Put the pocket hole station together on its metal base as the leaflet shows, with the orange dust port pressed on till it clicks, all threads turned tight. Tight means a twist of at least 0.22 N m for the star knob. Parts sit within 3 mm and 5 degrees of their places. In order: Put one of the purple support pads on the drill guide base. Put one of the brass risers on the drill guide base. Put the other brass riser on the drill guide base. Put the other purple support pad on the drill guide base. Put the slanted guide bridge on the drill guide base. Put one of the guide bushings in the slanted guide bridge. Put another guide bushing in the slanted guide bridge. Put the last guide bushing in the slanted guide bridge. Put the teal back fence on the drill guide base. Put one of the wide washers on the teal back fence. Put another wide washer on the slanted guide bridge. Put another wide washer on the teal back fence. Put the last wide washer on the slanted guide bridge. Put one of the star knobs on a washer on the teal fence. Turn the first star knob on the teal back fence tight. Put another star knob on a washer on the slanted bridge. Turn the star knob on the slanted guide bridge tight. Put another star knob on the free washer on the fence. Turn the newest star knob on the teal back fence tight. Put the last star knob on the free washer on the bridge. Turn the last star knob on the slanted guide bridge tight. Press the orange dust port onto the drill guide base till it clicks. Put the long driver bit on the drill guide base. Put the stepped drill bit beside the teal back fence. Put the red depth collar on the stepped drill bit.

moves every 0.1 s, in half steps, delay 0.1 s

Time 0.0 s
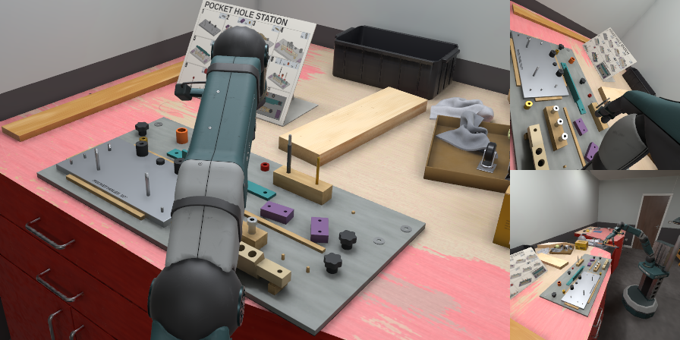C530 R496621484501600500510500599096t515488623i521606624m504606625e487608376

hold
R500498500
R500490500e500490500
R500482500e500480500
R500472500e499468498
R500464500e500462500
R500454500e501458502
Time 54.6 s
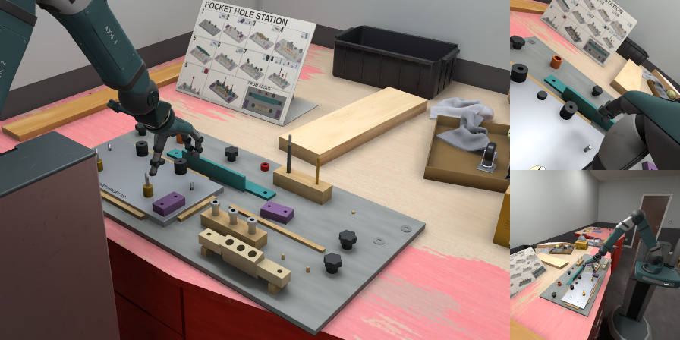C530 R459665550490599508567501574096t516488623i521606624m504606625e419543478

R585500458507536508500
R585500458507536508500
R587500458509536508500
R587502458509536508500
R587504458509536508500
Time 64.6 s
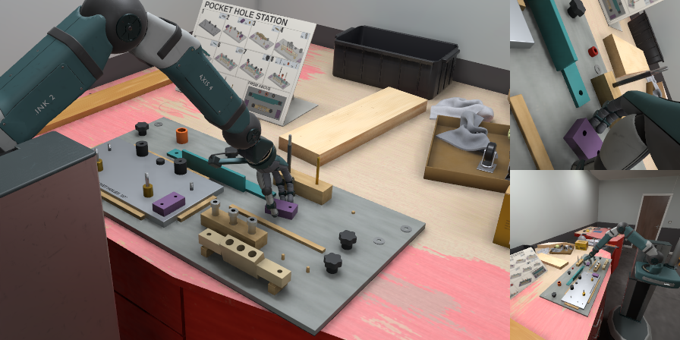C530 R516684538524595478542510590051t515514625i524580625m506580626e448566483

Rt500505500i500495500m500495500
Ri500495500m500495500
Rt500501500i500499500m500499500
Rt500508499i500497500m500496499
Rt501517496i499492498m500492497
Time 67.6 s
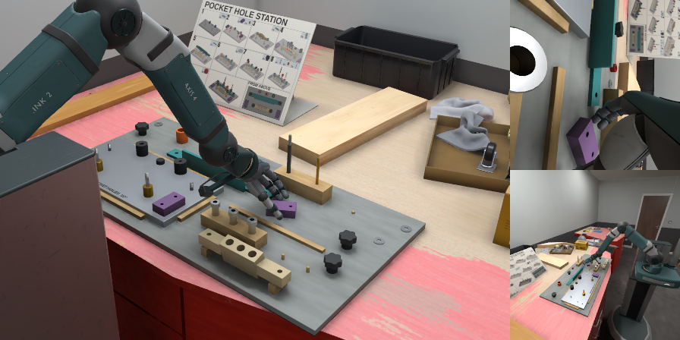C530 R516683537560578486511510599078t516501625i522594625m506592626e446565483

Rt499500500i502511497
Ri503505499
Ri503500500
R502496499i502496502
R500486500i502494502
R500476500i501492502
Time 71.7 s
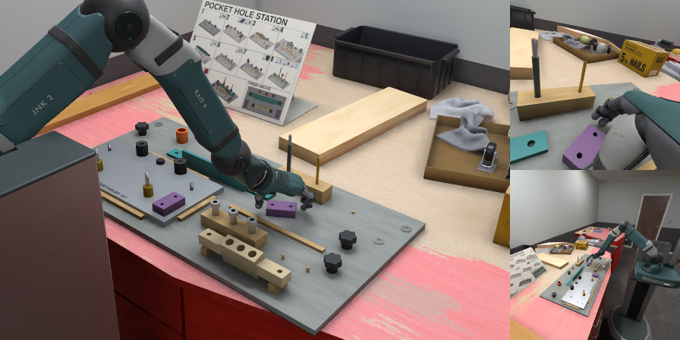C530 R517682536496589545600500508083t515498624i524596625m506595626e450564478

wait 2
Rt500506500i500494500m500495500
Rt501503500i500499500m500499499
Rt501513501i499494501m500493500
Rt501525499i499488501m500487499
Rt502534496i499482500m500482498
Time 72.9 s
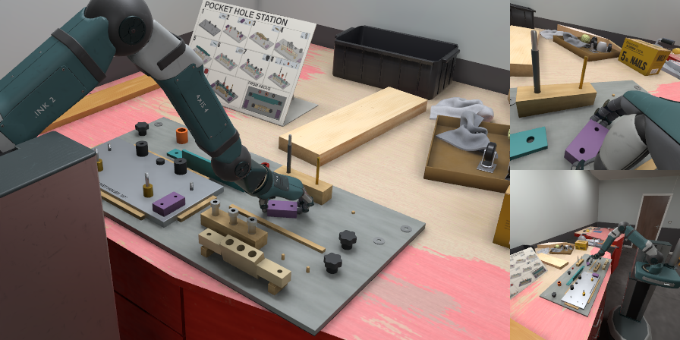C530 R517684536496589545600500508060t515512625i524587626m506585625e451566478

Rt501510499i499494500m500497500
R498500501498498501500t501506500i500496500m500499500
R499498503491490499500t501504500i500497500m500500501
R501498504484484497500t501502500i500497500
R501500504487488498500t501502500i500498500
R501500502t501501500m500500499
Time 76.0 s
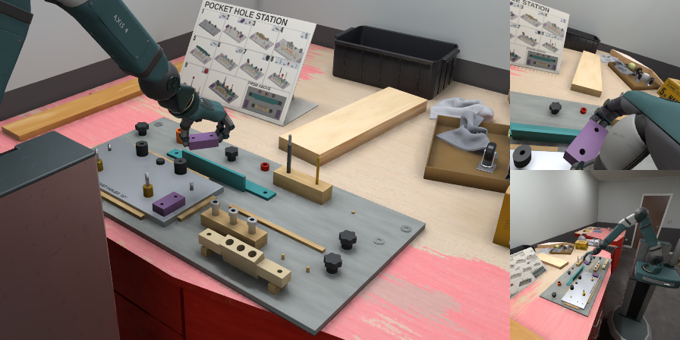C530 R471651553483593534589500545060t515511624i524586625m507584625e419539471

R387500545500476500500t503521497i498489500m499490498
R387500545501476502500
R388500545500476500500
R387500545500474500500
R386500543500474500500
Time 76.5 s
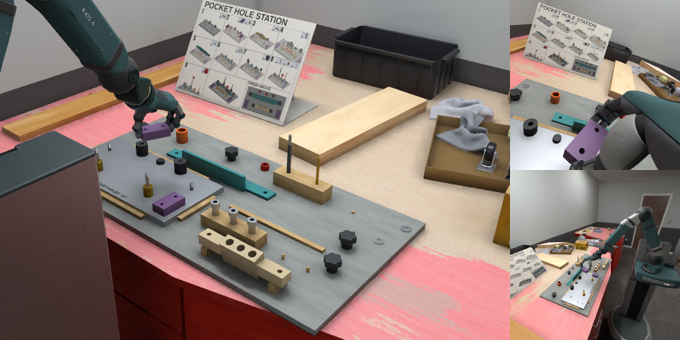C530 R443651563477593529578499563060t517511624i523587625m506584625e410538474

R386500543501476502500t500520498i500488500
R388508543501476502500
R390520542500476500500
R397542539500478500500
R407560536500480500500
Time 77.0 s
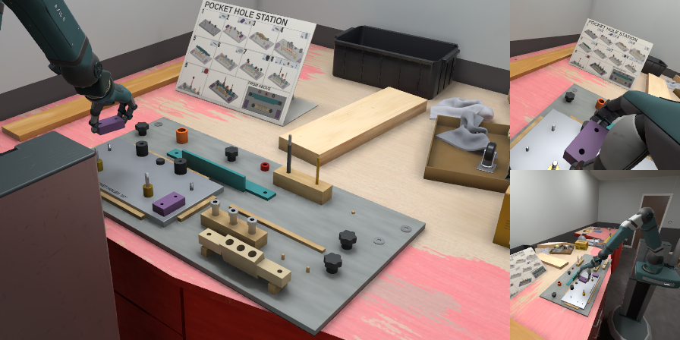C530 R416653573471593523562500578060t516510625i523586625m506584625e403540479

R429582527501486502500
R451592519501492502500
R474580509501496502500
R490558501500498500500
R497530499
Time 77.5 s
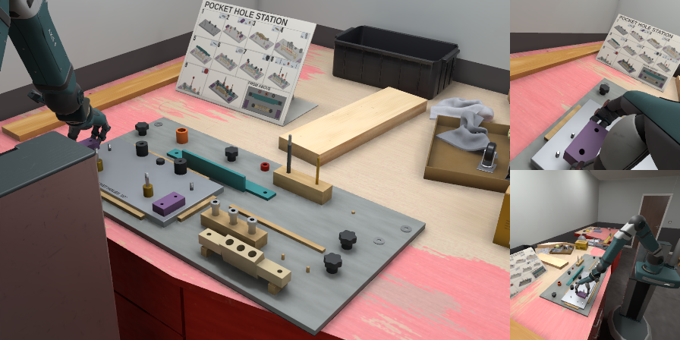C530 R400672579469593519553500585060t516510625i524586625m506584625e399551495

hold
hold
hold
R490500508502498499500
R481500517502496499500
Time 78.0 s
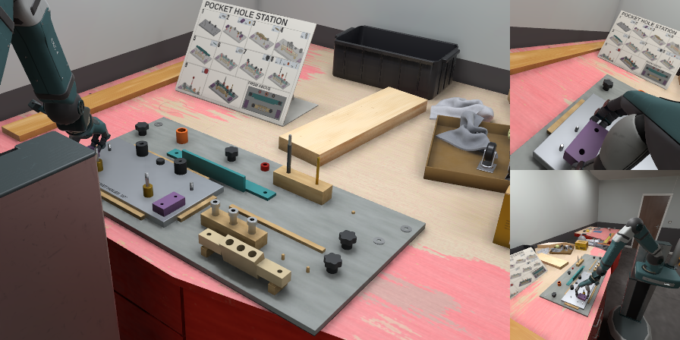C530 R400676579469593519553500585060t516510625i524586625m506584625e400553497

R474500524500494500500
R476500523500496500500
R482504517502496499500
R488508508
R495508504
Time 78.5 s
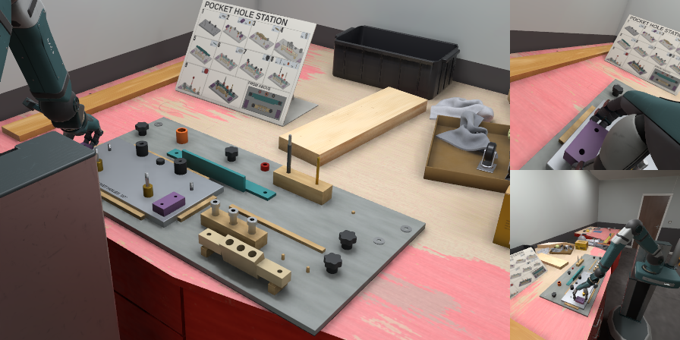C530 R395677584468593519549499587060t516510625i524586625m506584625e397555499

R498506501t500521497
R500506500
R500506500
R500506500
hold
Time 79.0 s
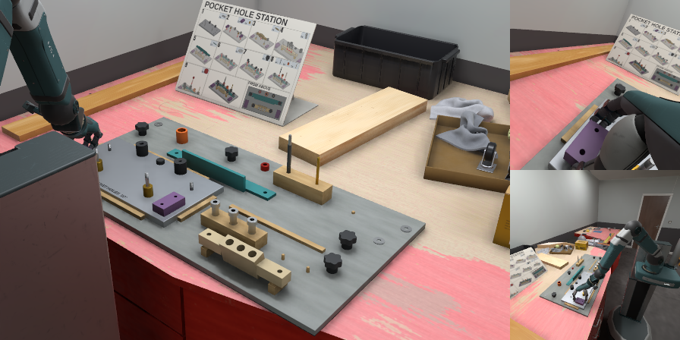C530 R394678585468593519549499587060t515510624i524586625m506584625e397557501

hold
hold
R499506498
R499512498
R499512498
hold
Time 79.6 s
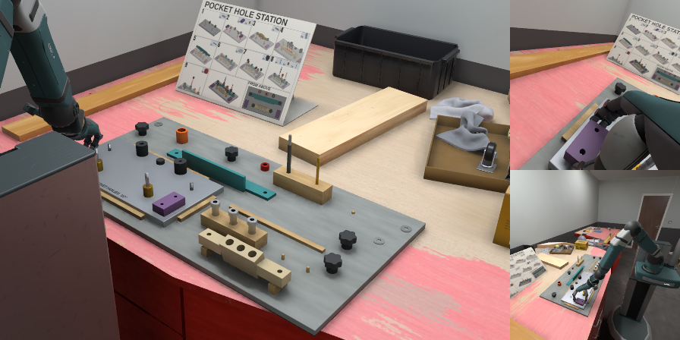C530 R394680585468593519549499587060t515511624i524587626m506584625e397558501

R500500500500500500500
hold
R500502500t501515499i499491500m500492499
Rt500505500i500497500m500497500
Rt500499500i500501500m500501500
Rt500497500i500503500m500503500
Rt500495500i500505500m500505500
Rt500491500i500507500m500507500
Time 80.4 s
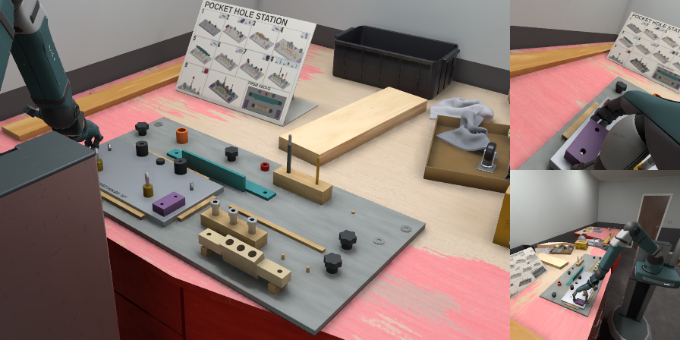C530 R394680585468593519549499587065t515508624i524589626m506586625e397558502

R500500500t500493500i500504500m500507500
Rt500497500i500499500m500506500
Rm500504500
hold
hold
R500492500m500498501
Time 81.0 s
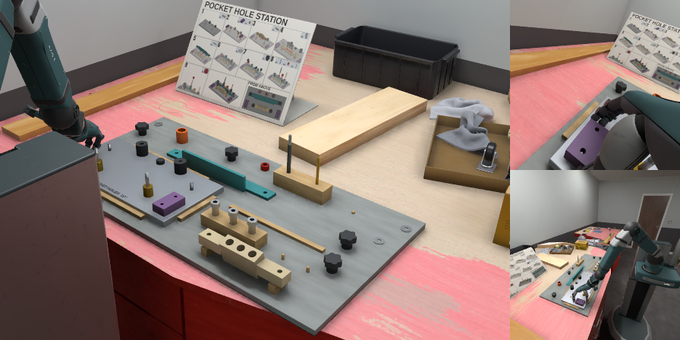C530 R394680584468593519549499587076t515502624i524592626m506595625e397558502

R500484500
R500480500m500497500
R500482500
hold
R500496500
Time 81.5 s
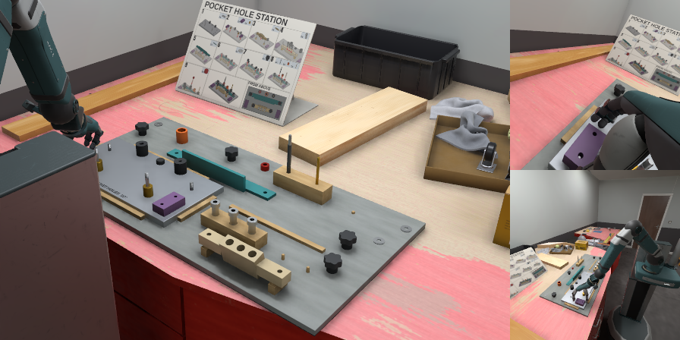C530 R394677585468593519549499587075t515502624i524591626m506592625e397556500

hold
hold
R502478495t500511500i500489500m500488500
R508456487502502499500t500512500
R527444461508504499500t500511500i500489500m500488500
R543450435512508498500t500503500m500495500
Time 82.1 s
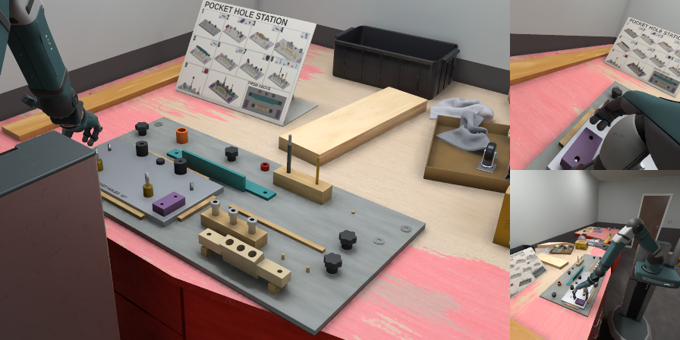C530 R395672584468593520549498587059t515510625i524584626m506583625e397553497

R557464415515510495500t500502500i500496500m500497500
R563482407517512494500t500502500
R564494404517514494500m500498500
R560498410515514495500t501509499i500495499m500495499
R549500428513512494500t500503500i500498500m500499500
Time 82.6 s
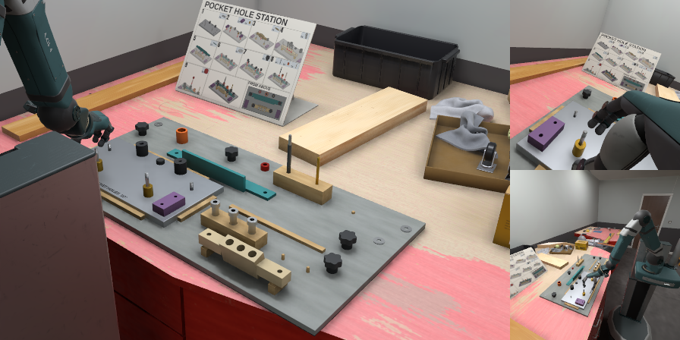C530 R409664563474590535557485581048t515515625i524577626m506577625e402543484

R536500450509510495500t500500499i500501500m500501500
R519502475t500497500
hold
hold
hold
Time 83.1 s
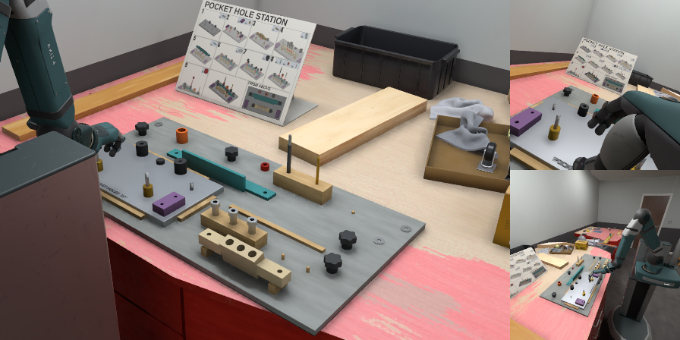C530 R416664553480588543562478575046t515517624i524577625m506577625e405541481

hold
B495500500
B486500500
B476500500
B466500501
B457500501
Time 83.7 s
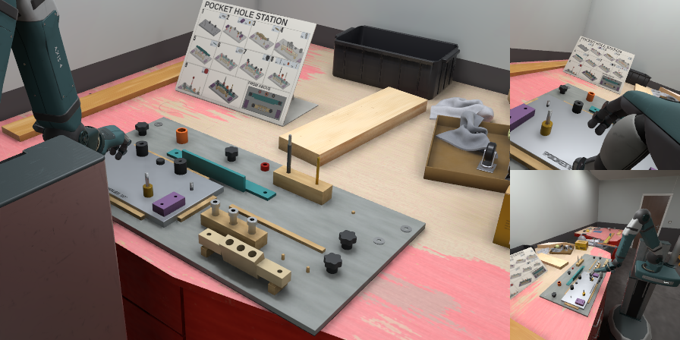C530 R422664548480588542562478575046t515517624i524577625m506577625e409541478

B449500501
B442500501
B435500501
B430500501
B428500501
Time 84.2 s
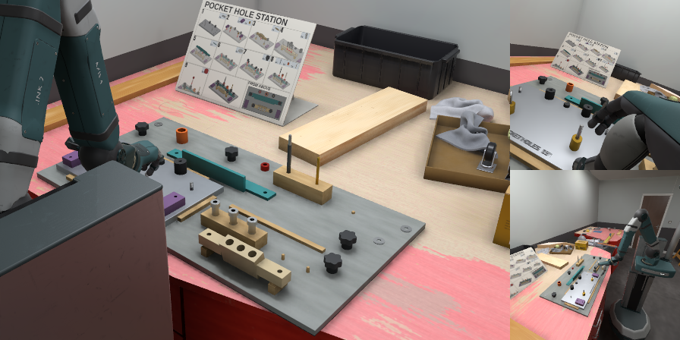C530 R443664530480588542562478576046t515517624i524577625m506577625e429541461

B427500501
R500500500 B427500501
B428500501
B431500500
B435500500
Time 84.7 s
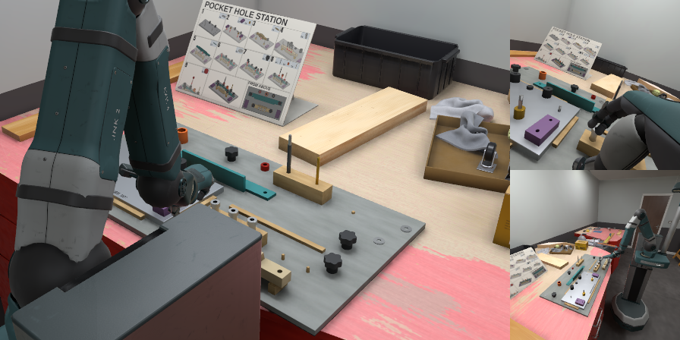C530 R472664507480588542561478576046t515517624i524577625m506577625e458541438

B441500500
B448500501
B457500501
B466500501
B475500500
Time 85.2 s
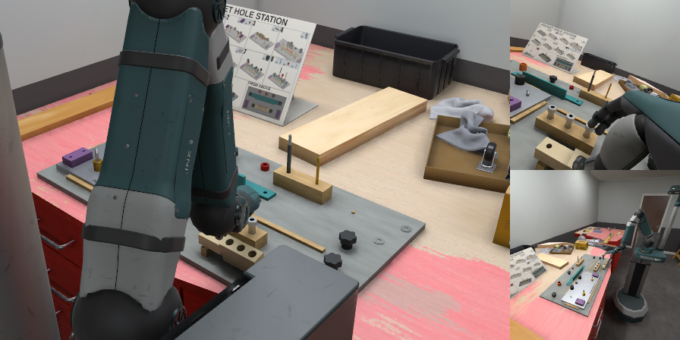C530 R492664489479588542561478576046t515517624i524577625m506577625e480541419

B486500500
hold
hold
hold
hold
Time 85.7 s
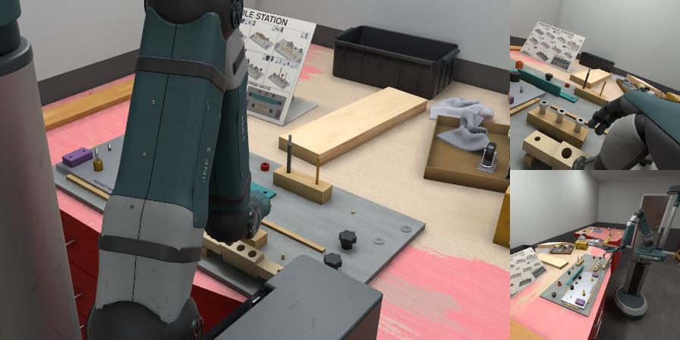C530 R496664487480588542561478576046t515517624i524577625m506577625e485541415

hold
hold
hold
hold
R502510499
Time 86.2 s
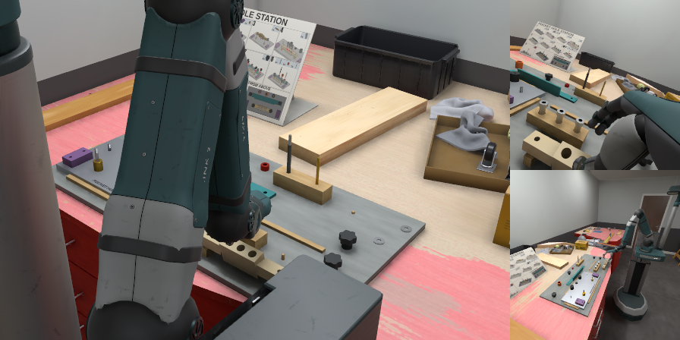C530 R496664486480588542561478576046t515517624i524577625m506577625e485541415

R503518501501502502500
hold
R503504501
hold
hold
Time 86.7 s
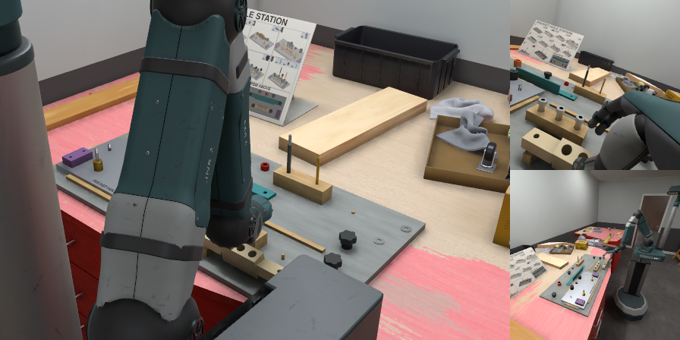C530 R496666487479588543562478575046t515517624i524577625m506577625e486543417

R500512500
R500526500
R500538500
R501540502
R500536500502500499500
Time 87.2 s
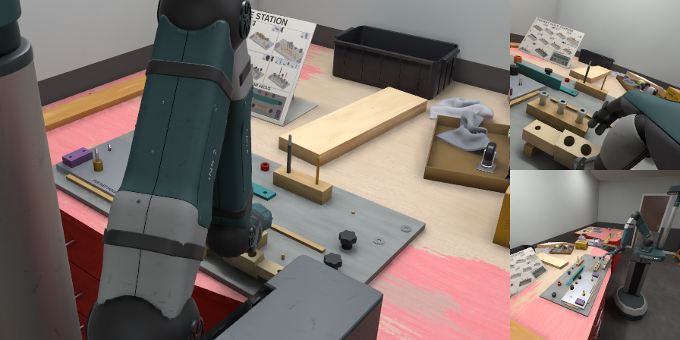C530 R496672487479588543562478575046t515517624i524577625m506577625e487546422

R499528498
R499516498
hold
hold
hold
Rt500505500i500495500m500496500
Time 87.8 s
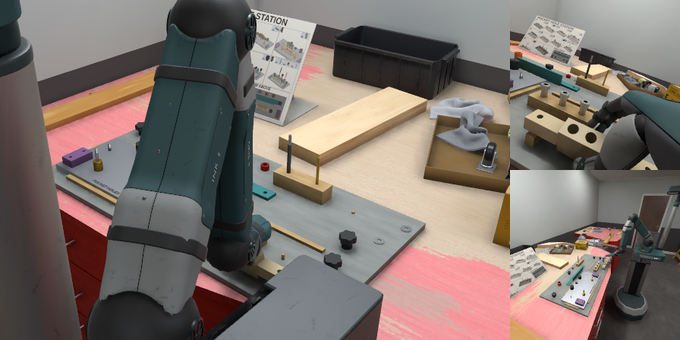C530 R496677486479588543562477575046t515517624i524577625m506577625e489551427

hold
Rt500505500i500495500m500496500
Rt500504500i500495500m500496500
Rt500503500i500495500m500496500
Rt500503500i500495500m500496500
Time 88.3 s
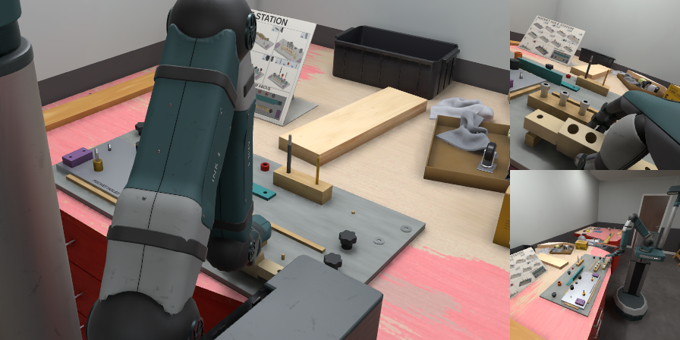C530 R496677486479588543562477575034t516522624i524571625m506572625e489551427

Rt500503500i500495500m500496500
Rt500503500i500499500m500496500
R500500500t499504500m500496500
Ri500501500m500496500
Rt500504499i500496499m500498499
Rt501516496i499490498m500493497
Rt503527490i498485495m499487494
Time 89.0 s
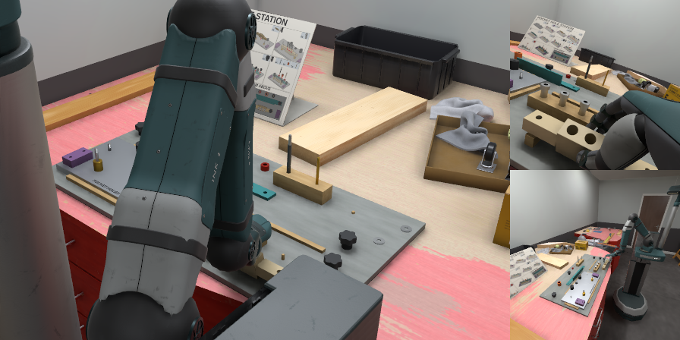C530 R496677487480588543562477575026t515526624i524567626m506567626e489551427

Rt503530488i498484495m499485494
Rt503531488i498484495m499485494
hold
hold
hold
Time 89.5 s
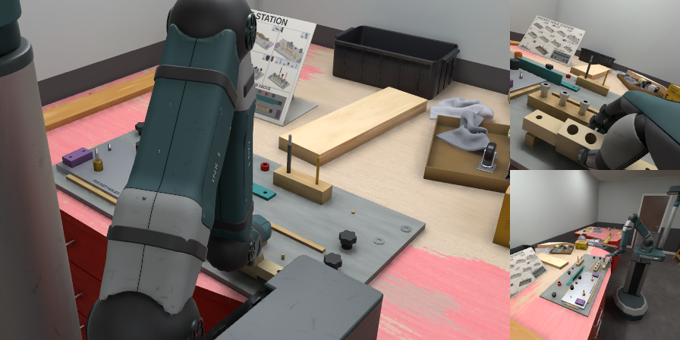C530 R496677487480588543562477575022t515528624i524565625m506565625e489551427

R500492500
R500482500
R500478500
R500480500
R500488500
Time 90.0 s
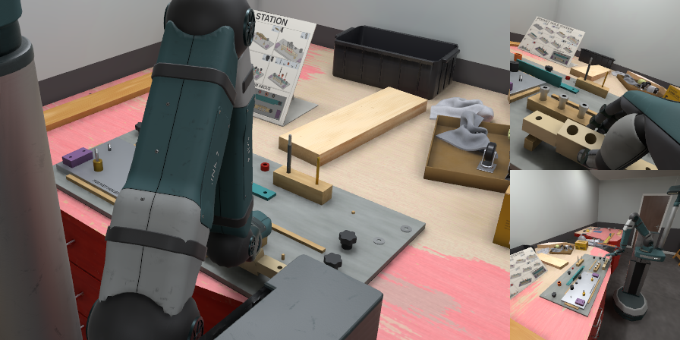C530 R497674487480588543562477575022t515528624i524565625m506565625e488549425

hold
hold
hold
R503486508
R504472518
R506454530
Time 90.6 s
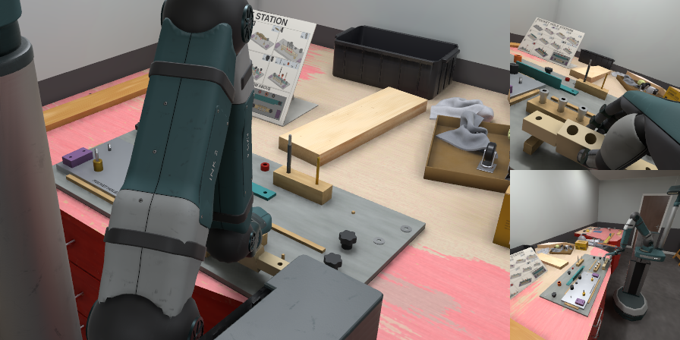C530 R497672487480588543562477575022t515528624i524565625m506565625e488548423

R509440539
R510434543502500499500
R510436541
R507450533
R506466523
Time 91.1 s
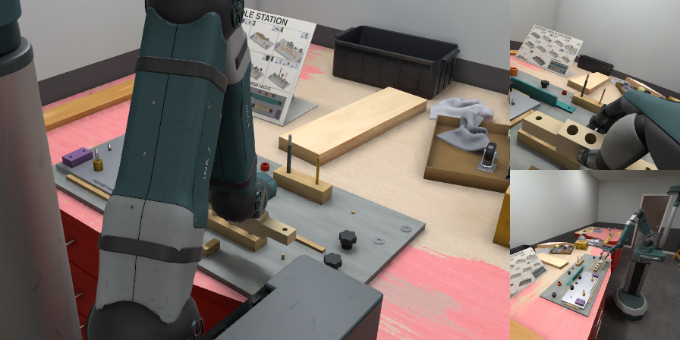C530 R499658496479588544562477575022t515528624i524565625m506565625e485541414

R502482512
R501492504503500501500
hold
hold
R500500500500500500500t505530488
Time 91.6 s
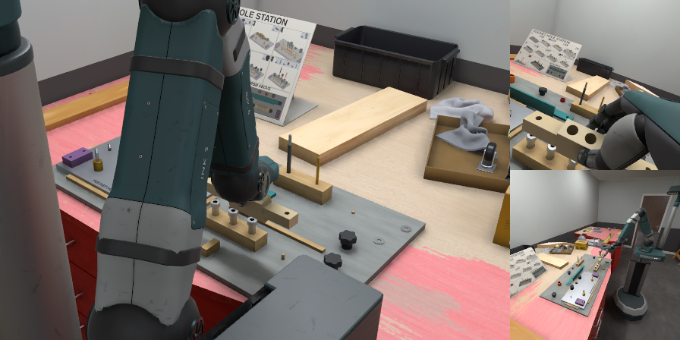C530 R499654500479587545562476575022t515528624i524565625m506565625e484539411

B505500500
B514500500
B525500500
B536500499
R498500501 B545500499
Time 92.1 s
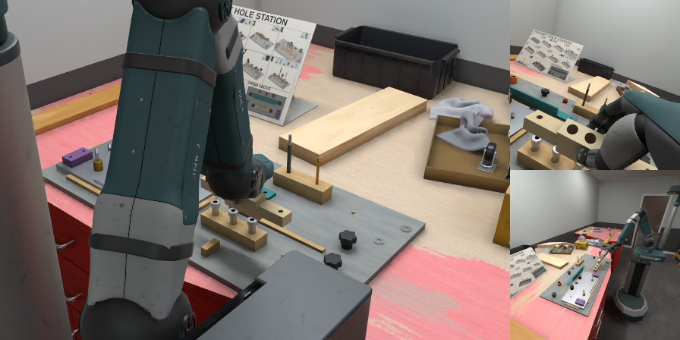C530 R496654503479587545562477575022t516528624i524565625m506565625e481539415

B553500499
B560500499
B566500499
B569500499
B572500499
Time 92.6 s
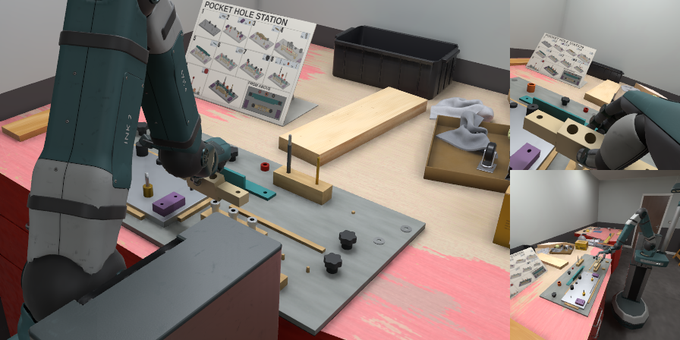C530 R475654520479587545562477575022t516528624i524565625m506565625e459539432

B573500499
B572500499
B569500499
B564500499
B559500500
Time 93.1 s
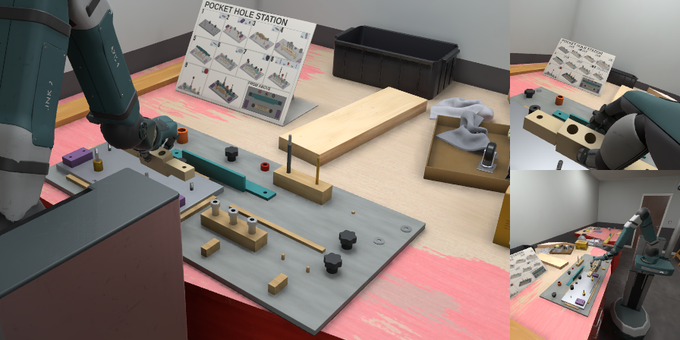C530 R447654544480587545563477574022t516528624i524565625m506565625e431539455

Rt502530488i497483494 B552500500
B543500500
B533500499
B523500499
B512500500
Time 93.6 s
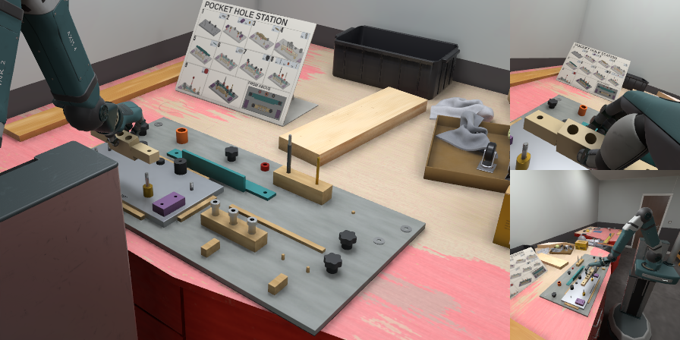C530 R428654560480587545563477574022t515528624i523565625m506565625e412539471

hold
hold
hold
hold
hold
